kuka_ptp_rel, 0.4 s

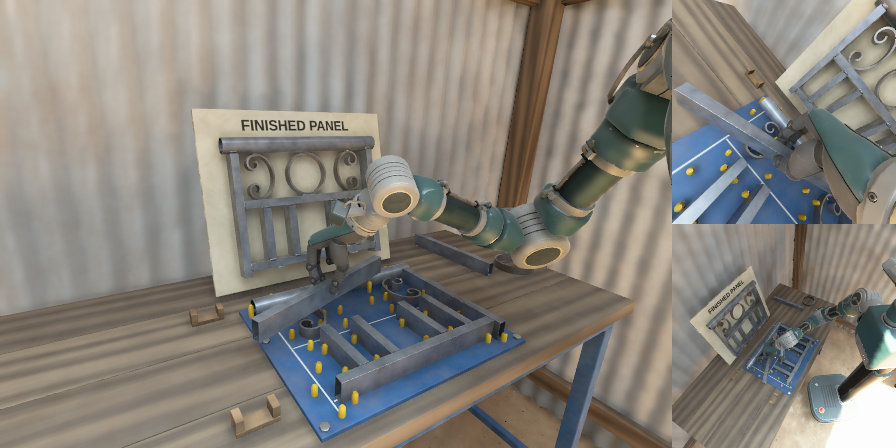R joints 20 28 -35 116 5 -91 54, 508 -125 99, 1 0 -100, 96 -27 1, 12, tips 15 33 124, 24 60 125, 6 60 126, -10 43 56, -22 42 50. Torso joints 749. Base. Camera 265 415 400, 37 -88 -30, -92 -40 3

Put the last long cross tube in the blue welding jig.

PTP_REL {A1 -7.29, A2 3.02, A3 3.62, A4 6.80, A5 -5.52, A6 -7.47, A7 10.44}
GRIP(0.2)
